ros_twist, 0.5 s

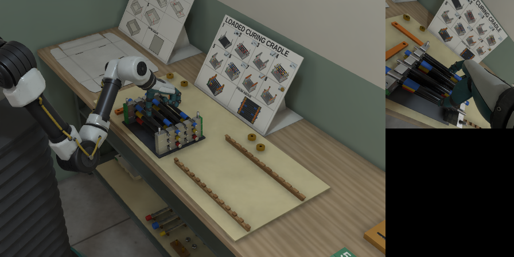R 460 -343 119, 0 0 -100, 92 -40 1, 87, tips 15 -4 124, 24 97 126, 6 101 126, -10 41 66, -22 39 59. Base. Camera -793 -1185 1138, 70 40 -59, 50 -87 0

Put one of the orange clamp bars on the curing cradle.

twist: {linear: {x: 0.187, y: 0.108, z: 0.014}, angular: {x: 0.00, y: 0.00, z: -0.01}}
gripper: {position: 0.040}
thumb: {thumb_x: 0.000, thumb_y: 0.034, thumb_z: 0.000}
index: {index_x: 0.000, index_y: -0.035, index_z: 0.000}
middle: {middle_x: 0.000, middle_y: -0.035, middle_z: 0.000}
ring: {ring_x: 0.000, ring_y: 0.000, ring_z: 0.000}
little: {little_x: 0.000, little_y: 0.000, little_z: 0.000}
cmd_vel: {linear: {x: 0.000, y: 0.000}, angular: {z: 0.000}}
